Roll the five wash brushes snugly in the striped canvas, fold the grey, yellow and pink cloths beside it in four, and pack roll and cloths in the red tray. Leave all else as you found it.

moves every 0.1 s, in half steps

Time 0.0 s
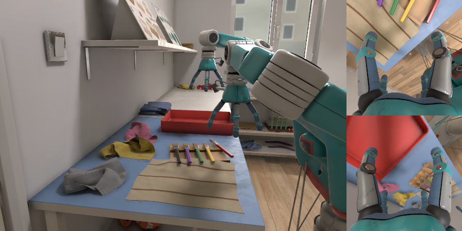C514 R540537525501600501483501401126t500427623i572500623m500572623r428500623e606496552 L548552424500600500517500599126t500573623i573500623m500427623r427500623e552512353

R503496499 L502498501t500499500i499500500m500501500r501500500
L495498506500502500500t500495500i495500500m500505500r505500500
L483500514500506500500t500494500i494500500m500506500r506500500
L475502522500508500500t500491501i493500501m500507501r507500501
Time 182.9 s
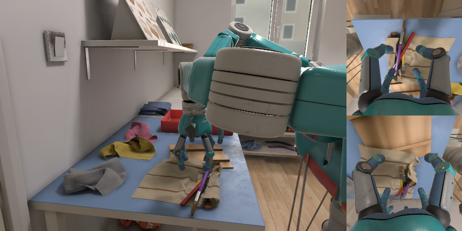C514 R530564437500600500558499418101t500444623i558500623m500558623r442500623e564484496 L516565392502600500418501442064t500539623i538500623m500462623r462500623e526510320

R505496548t500506500i492500500m500492500r508500500 Lt500494499i491500498m500509498r510500498
R503496547t500505500m500496500 Lt500498500i497500500m500503500r503500500
R503494547501500503500t500505500i491500500m500492500r509500500e523496532 Lt500499500i501500500m500499500r498500500
R505494548t500506500i495500500m500496500r505500500e524496530
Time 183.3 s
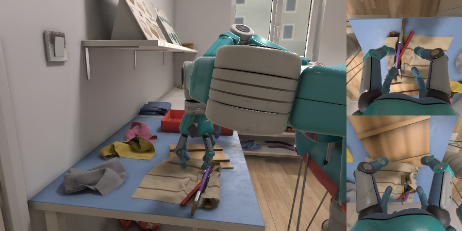C514 R530564448500600500558500418087t500451623i550500623m500551623r450500623e569484504 L517565392500600500418500442056t500536623i534500623m500466623r467500623e526510320

R505494548t500506500i495500500m500492500r505500500e525500533
R505498548t500506500i495500500m500495500r505500500e524504535
R503498547t500506500i491500500m500492500r509500500e523504532
R505498548i495500500m500495500r505500500e524504530
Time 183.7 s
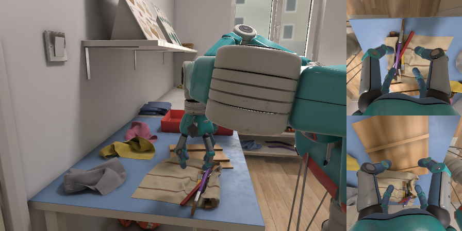C514 R531564458499600500558500418073t500458623i544500623m500544623r456500623e574484511 L517565392500600500418500442059t500537623i536500623m500464623r463500623e526510320

R504498545t500505500i495500500m500495500r505500500
R503498528i496500500m500495500r504500500
Rt500502500
Rt500506499i491500498m500491498r509500498
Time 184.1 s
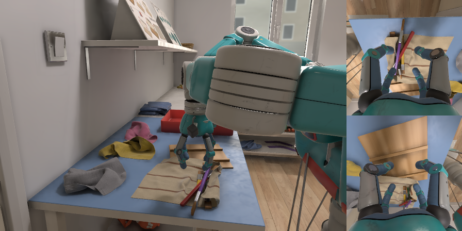C514 R531564464500600500558500418063t500463623i538500623m500539623r462500623e577485515 L517565392500600500418500442059t500537623i536500623m500464623r463500623e526510320

Rt500502500i498500500m500498500r502500500
R501496494t500502500i498500500m500497500r502500500 L502496496t500501500i501500500m500499500r499500500
R497496462503504499500t500503500i496500500m500496500r504500500 L499496473
R494496430508506497500t500502500i498500500m500497500r502500500 L497496448t500502500i502500500m500498500r498500500
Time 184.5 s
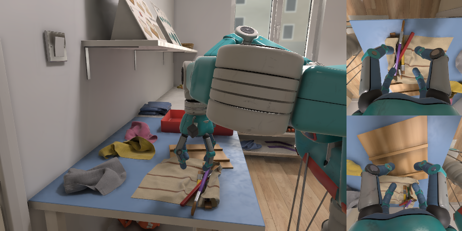C514 R531564461500600500557500418055t500466623i535500623m500534623r465500623e575485513 L516565390500600500418500442060t500537623i537500623m500463623r463500623e526510318

R494496410510506498500t500502500i496500500m500496500r504500500e447488422 L495498437
R494496410508508497500t500505499i493500499m500492499r507500499e452486415 L495496437t500502500i503500500m500497500r498500500
R493498412508508497500t500501500i499500500m500499500r501500500 L496496439
R493500412508508497500t500504499i495500499m500494499r505500499 L495496437t500502500i503500500m500497500r498500500
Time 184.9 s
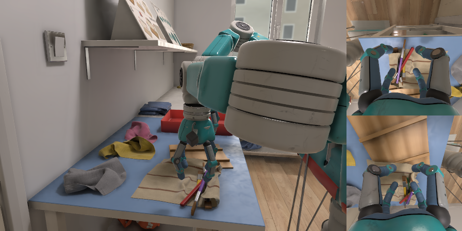C514 R529564442503600507553505415045t500470622i529500622m500528623r471500622e565482495 L515565377500600500418500442065t500539623i539500623m500461623r461500623e529509306

R493502412507508499500t500501501i499500501m500499501r501500501 L495496437r498500500e523494443
R493504412507508499500t500501500i497500500m500497500r503500500 L495496438t500502500i502500500m500498500r497500500e525488448
R493508412508506497500t500505499i493500498m500492498r507500498 L495496438t500502500r498500500e527492449
R491512411508508497500t500504500i496500500m500496500r504500500e476518402 L496496441
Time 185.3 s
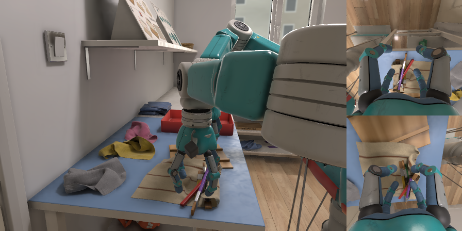C514 R527565423505599513548509413041t500472622i526500622m500526623r474500622e558485476 L514565363500600500418500442068t500541623i541500623m500459623r459500623e535508294

R492518415508508497500i497500501r503500501e481522404 L498496464
R493518422507506499500t500502501e485530415 L501496487
R499516453504504500500t500502500i497500500m500497500r503500500e485540456
R498504484502502501500t500501500i499500500m500500501r501500500e485540500
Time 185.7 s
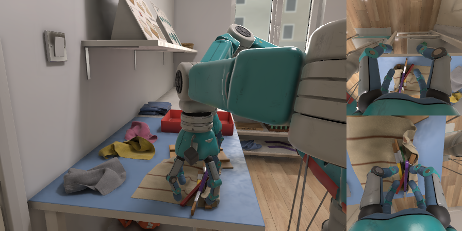C514 R526569408507598518544513411034t500476623i523500623m500523623r477500623e554491459 L513565358500600500418500443069t500542623i541500623m500459623r459500623e537507290

Rt500502500i496500499m500496499r504500499e484540517
Rt500501500i499500500m500499500r501500500e486540522
R499514482503502499500i498500500m500497499r502500500e485552494
R495538458505506498500i501500501m500500501r499500501e490556454
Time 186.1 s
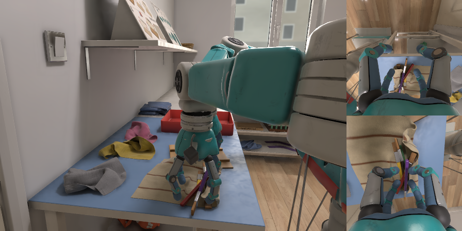C514 R526571407507598519543514411030t500477623i521500623m500521623r479500623e551501461 L513564359500600500418500442069t500542623i541500623m500459623r459500623e537507290

R496538459t500502499i498500499m500498499r502500499
R500516480502502501500t500505498i492500497m500493497r508500497
Rt500499500i499500500m500499500r501500500 L502496501
Rt500501500i496500499m500496499r504500499
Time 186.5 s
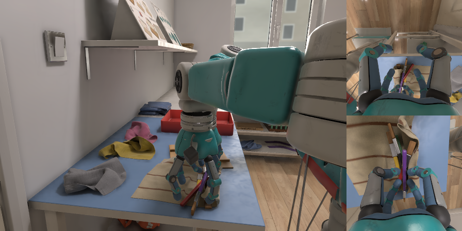C514 R525576402508597521541516410023t500480622i517500621m500517621r483500621e551506455 L513564359500600500418500443069t500542623i541500623m500459623r459500623e537507290

Rt500499502i504500502m500505502r496500502
R503502503t500500501
R507508510
R507514514502500501500
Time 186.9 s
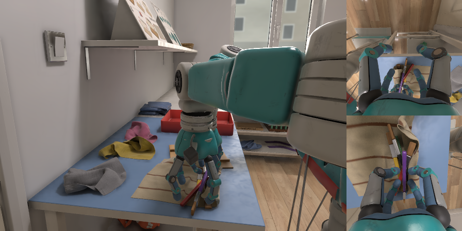C514 R526577403508598521542515410028t500479623i520500623m500520623r480500623e550506456 L513564359500600500418500442069t500542623i541500623m500459623r459500623e537507290

R507514514
R507514514
R506512516
R506508511
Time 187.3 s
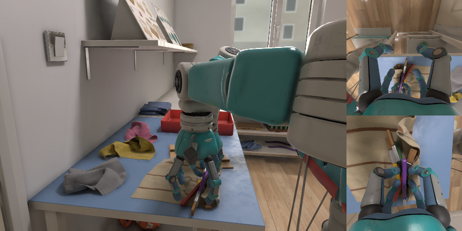C514 R527580406508597521541516410029t500479623i521500623m500521623r479500623e550507459 L513564359500600500418500442069t500542623i541500623m500459623r459500623e537507290

hold
hold
Rt500501500i498500500m500499500r502500500
Rt500505500i495500500m500495500r505500500
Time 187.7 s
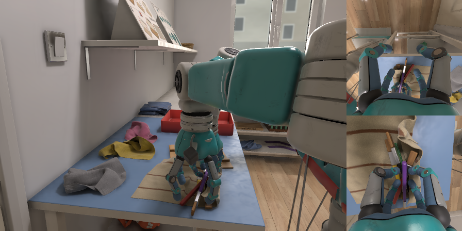C514 R527581406508597521541516410029t500479623i521500623m500521623r479500623e550507460 L513564359500600500418500442069t500542623i541500623m500459623r459500623e537507290

hold
Rt500505500i495500500m500495500r505500500
Rt500505500i495500500m500495500r505500500
Rt500505500i495500500m500495500r505500500
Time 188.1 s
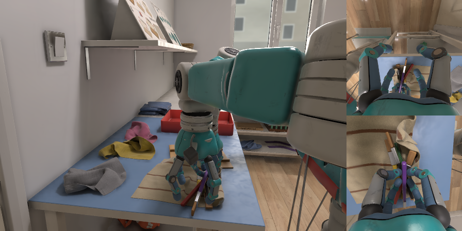C514 R527581406508597521541516410018t500485623i515500623m500516623r485500623e550507459 L513564359500600500418500442069t500542623i541500623m500459623r459500623e537507290

Rt500505500i494500500m500495500r506500500
Rt500501499i497500498m500497498r503500498
Rt500504497i492500495m500493496r508500495
Rt500508495i487500492m500488493r512500492
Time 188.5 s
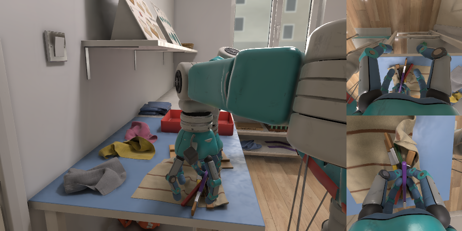C514 R527581406508597521541516410014t500486623i513500623m500514623r487500623e550507459 L513564359500600500418500442069t500542623i541500623m500459623r459500623e537507290

Rt500509495i487500493m500487493r513500493
Rm500488494
hold
hold
R502486501497498501500
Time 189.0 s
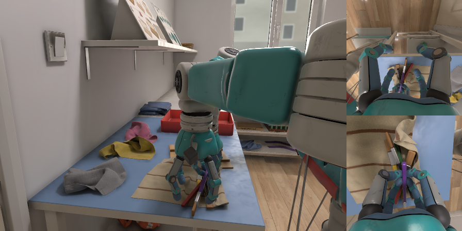C514 R527581406508597521542516411012t500487622i512500622m500513622r488500622e550507459 L513565359500600500418500442069t500542623i541500623m500459623r459500623e537507290

R501474503495496502500
R502468505495496502500
R503470503495496502500
R503470503495496502500
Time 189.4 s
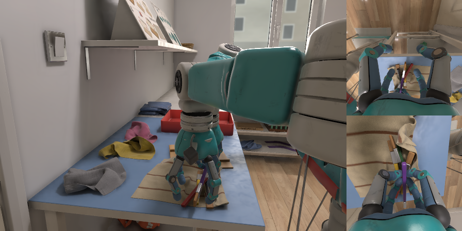C514 R527575407506598517544513411012t500487622i512500622m500513622r488500622e550504463 L513564359500600500418500443069t500542623i541500623m500459623r459500623e537507290

R503470503495498502500
R503480503495500502500
R502492501497500501500
hold
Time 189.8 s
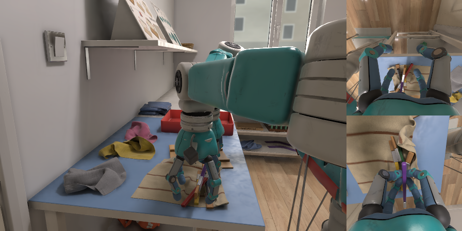C514 R527572407505599515545511411012t500487622i512500622m500513622r488500622e550502466 L513564359500600500418500442069t500542623i541500623m500459623r459500623e537507290

hold
R506492536498494505500e506482540
R511488573497490512500e514468581
R511486593495488515500
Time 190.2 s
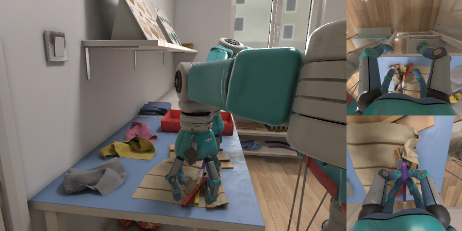C514 R528571417499599513548512413012t500487622i512500622m500513622r488500622e552499474 L513564359500600500418500443069t500542623i541500623m500459623r459500623e537507290

R509488589495488515500
R503492587495488515500
R500496588495488515500
R500498590495488515500e542494589
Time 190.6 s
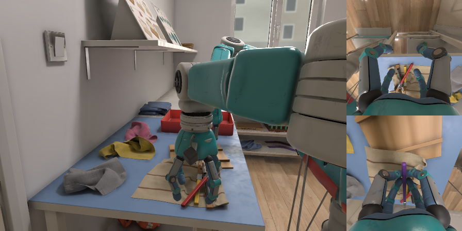C514 R528570436487599508554514417012t500487622i512500622m500513622r488500622e558496495 L513565359500600500418500443069t500542623i541500623m500459623r459500623e537507290

R496500588496490514500e546496584
R494502587496490514500e551500582
R491504588495488515500
R490506587497488516500
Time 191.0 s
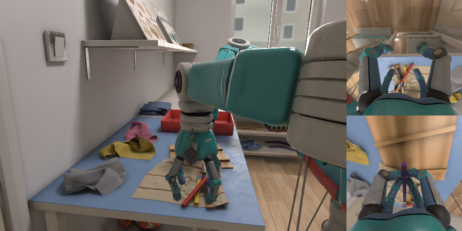C514 R526571455475597503560518422012t500487622i512500622m500513622r488500622e569496513 L513565359500600500418500442069t500542623i541500623m500459623r459500623e537507290

R488508587497488516500
R486512586495488515500
R485516588495488515500
R486518586496490514500
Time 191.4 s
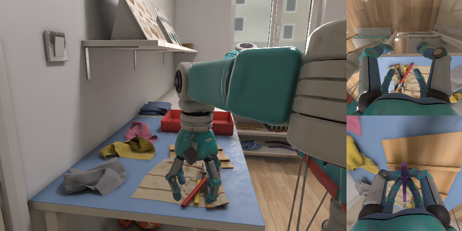C514 R522575474465594497564522426012t500487622i512500622m500513622r488500622e583500528 L513564359500600500418500442069t500542623i541500623m500459623r459500623e537507290

R485522583496490514500e558514541
R484528580495488515500
R484534576495488515500
R490534557496490514500
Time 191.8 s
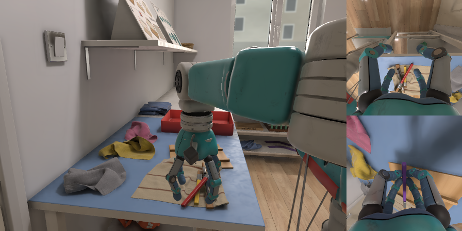C514 R518582490456589490568526431012t500487622i512500622m500513622r488500622e594504536 L513564359500600500418500442069t500542623i541500623m500459623r459500623e537507290

R496532538498494510500
R498530530499494508500
R497528527497494507500t500506497i491499496m500491496r509499496
R499516517t500502499i497500499m500497499r503500499
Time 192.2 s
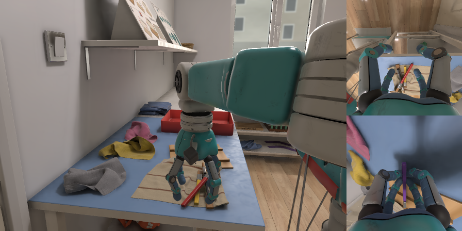C514 R517589496451586487569528434012t500487622i513500623m500513622r488500623e598508538 L513564359500600500418500442069t500542623i541500623m500459623r459500623e537507290

Rt500499500i501500500m500501500r499500500
Rt500498500i502500500m500502500r498500500
Rt500497500i503500500m500503500r497500500
Rt500496500i504500500m500504500r496500500
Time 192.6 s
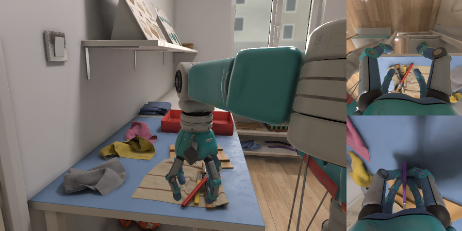C514 R517589496451586486569528434018t500484623i515500623m500516623r485500623e598509538 L513564359500600500418500442069t500542623i541500623m500459623r459500623e537507290

Rt500495500i505500500m500505500r494500500
hold
Rr497500500
hold
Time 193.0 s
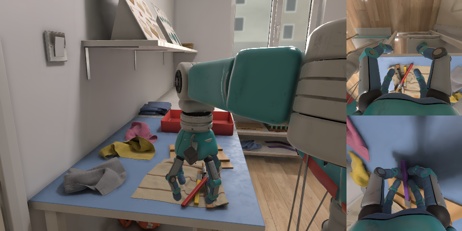C514 R517589496451586486569528434026t500480623i519500623m500520623r480500623e598509538 L513564359500600500418500442069t500542623i541500623m500459623r459500623e537507290

R502494496501502498500t500499500i502500500m500501500r499500500
R508480488504506491500
R515466481507512484500t500498500m500502500r498500500
R519458476508516477500r499500500
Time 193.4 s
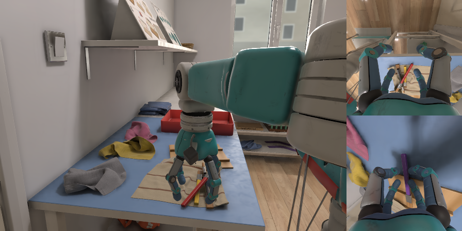C514 R519584494458590493567525430029t500479623i521500623m500521623r479500623e596507537 L513564359500600500418500442069t500542623i541500623m500459623r459500623e537507290

R520458474509516475500i501500500r498500500
R520458474509516475500i501500500r499500500
R519460478508516477500
R511474485504510486500
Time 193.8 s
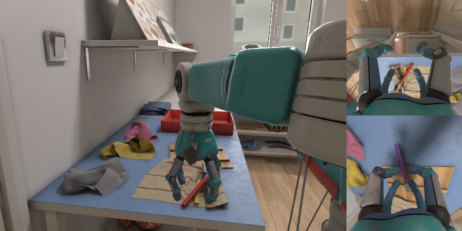C514 R523576489473596502562519424031t500478623i522500623m500522623r478500623e591501533 L513564359500600500418500442069t500542623i541500623m500459623r459500623e537507290

hold
hold
hold
R500488461502506496500e470486478
R497480422501512492500e443478457
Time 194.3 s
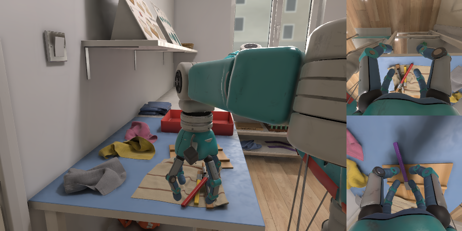C514 R524576486475597503561518423031t500478623i522500623m500522623r478500623e588500531 L513564359500600500418500442069t500542623i541500623m500459623r459500623e537507290

R495476404501514492500
R496480406501516492500
R496482406501516492500
R495484404501514492500
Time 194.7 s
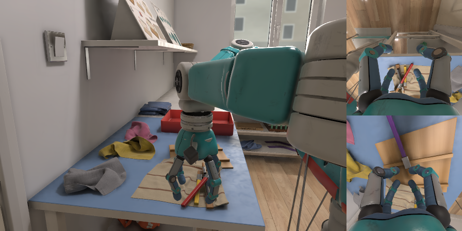C514 R523572466482598507553516417031t500478623i522500623m500522623r478500623e573497518 L513564359500600500418500442069t500542623i541500623m500459623r459500623e537507290

R492488405501514492500
R493490407501516492500e443494418
R494492405501516492500e449492414
R492492405501514492500
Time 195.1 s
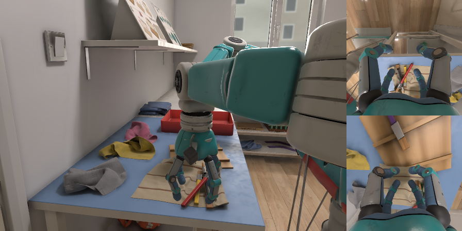C514 R521570446489599510544514411031t500478623i522500623m500522623r478500623e561495501 L513564359500600500418500442069t500542623i541500623m500459623r459500623e537507290

R492496405501514492500
R491498406501514492500
R493502407501514492500
R493502412501514494500
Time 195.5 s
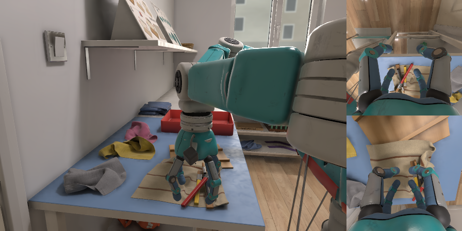C514 R519570425497599513535513407031t500478623i522500623m500522623r478500623e553498482 L513565359500600500418500442069t500542623i541500623m500459623r459500623e537507290

R497502444500510496500e483532451
Re488542492
Re489554515
Re492556514
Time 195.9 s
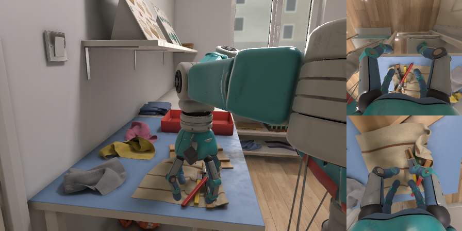C514 R519571418499599513531512406031t500478623i522500623m500522623r478500623e550507477 L513564359500600500418500443069t500542623i541500623m500459623r459500623e537507290

R500498500e493556510
R498500484500502500500e491550485
R495506447502508496500
R492514415503514493500
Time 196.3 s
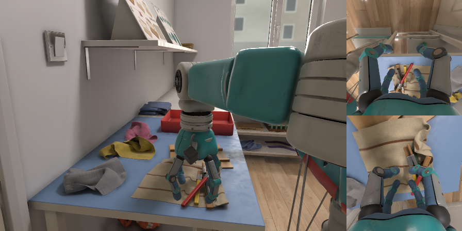C514 R518572413501599513529512405031t500478623i522500623m500522623r478500623e549516473 L513564359500600500418500443069t500542623i541500623m500459623r459500623e537507290

R491522406501516492500
R491532413501516492500
R492544429501514492500
R495534456
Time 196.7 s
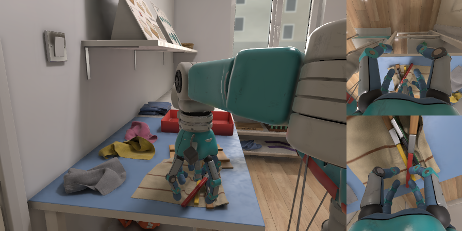C514 R517579395509599514519512403031t500478623i522500623m500522623r478500623e550522450 L513564359500600500418500442069t500542623i541500623m500459623r459500623e537507290

R498514484500504500500
hold
hold
hold
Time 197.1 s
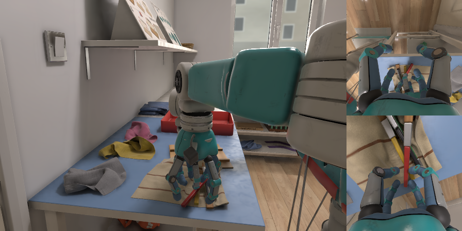C514 R516581393509599514518512402031t500478623i522500623m500522623r478500623e551523447 L513564359500600500418500443069t500542623i541500623m500459623r459500623e537507290

R502506501497500503500
R504516500493500506500
R504522500490502507500
R503520497490502507500
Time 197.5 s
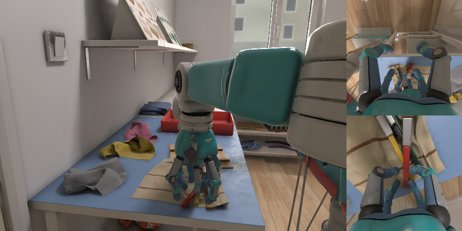C514 R517585393506599509516508402031t500478623i522500623m500522623r478500623e550525451 L513565359500600500418500442069t500542623i541500623m500459623r459500623e537507290

R503520497491502505500
R503518497491502505500
R503512499
hold
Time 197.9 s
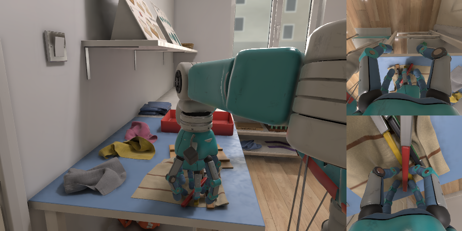C514 R517588392503600504515504401031t500478623i522500623m500522623r478500623e549528454 L513564359500600500418500442069t500542623i541500623m500459623r459500623e537507290

R503498499
Rt500503500i496500500m500497500r504500500
Rt500504500i495500500m500496500
Rr505500500
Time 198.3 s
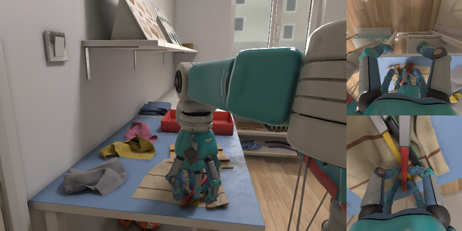C514 R517588392503600504515504401025t500481623i519500623m500519623r481500623e549528454 L513564359500600500418500442069t500542623i541500623m500459623r459500623e537507290

Rt500504500i495500500m500496500r505500500
Rt500504500i495500500m500496500r505500500
Ri495500500m500496500r505500500
Rt500499500i498500499m500499500r501500499
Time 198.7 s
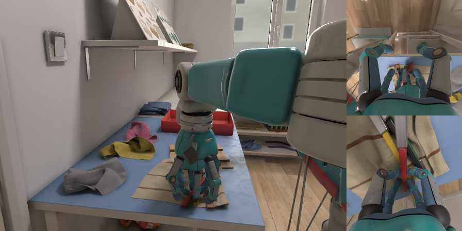C514 R517588392503600504515504401020t500484623i516500624m500517623r484500624e549528454 L513564359500600500418500442069t500542623i541500623m500459623r459500623e537507290

Rt500503498i493500496m500495497r506500497
Rt500507496i489500494m500490495r511500494
Rt500509495i487500493m500488493r513500493
Rt500508496m500489495r512500494
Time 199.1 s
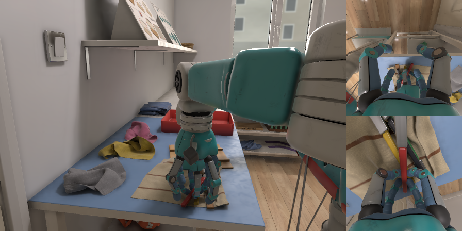C514 R517588392503600504515504401017t500485622i514500622m500515622r486500622e549528454 L513564359500600500418500442069t500542623i541500623m500459623r459500623e537507290

hold
Rt500507497
hold
hold
R502482501497496501500
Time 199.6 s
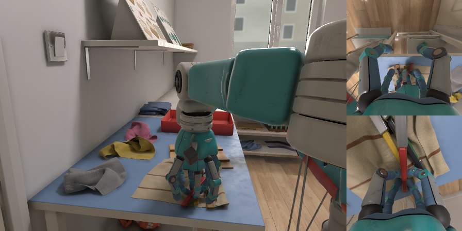C514 R517588392503600504515504401017t500485622i514500622m500515622r486500622e549528454 L513564359500600500418500443069t500542623i541500623m500459623r459500623e537507290

R503466503497492503500e497476516
R503460508497490503500
R505462509498490504500
R508464512497490501500
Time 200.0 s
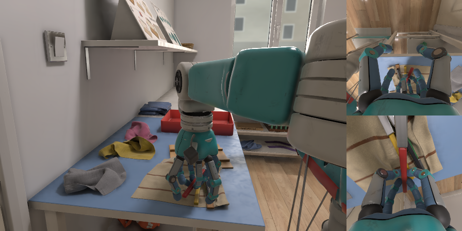C514 R517582394501600502522502402017t500485622i514500622m500515622r486500622e549523458 L513564359500600500418500442069t500542623i541500623m500459623r459500623e537507290

R508464517497490501500
R508468521497490503500
R507472523498490504500
R506482516499494502500
